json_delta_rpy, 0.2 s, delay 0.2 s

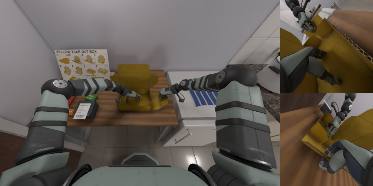R 537 -167 48, 3 10 -99, 23 97 10, 0, tips 15 27 90, 17 42 89, 5 36 57, -9 35 51. L 540 54 12, 0 -3 -100, -19 98 -3, 81, tips 13 11 102, 18 -89 104, 3 -91 105, -11 -90 102. Base. Head 0 52. Camera 129 -2 633, 62 0 -78, 0 -100 0

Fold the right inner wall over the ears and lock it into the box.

{"right": {"position": {"x": -0.6, "y": 9.4, "z": 15.0}, "rotation": {"roll": -4.3, "pitch": 1.2, "yaw": 0.0}, "thumb": {"thumb_x": 0.5, "thumb_y": 2.6, "thumb_z": -1.1}, "index": {"index_x": 0.3, "index_y": -2.2, "index_z": -1.9}}, "left": {"position": {"x": 0.0, "y": 0.4, "z": 0.0}, "grip": 0.86, "middle": {"middle_x": 0.4, "middle_y": 1.2, "middle_z": 0.8}}}
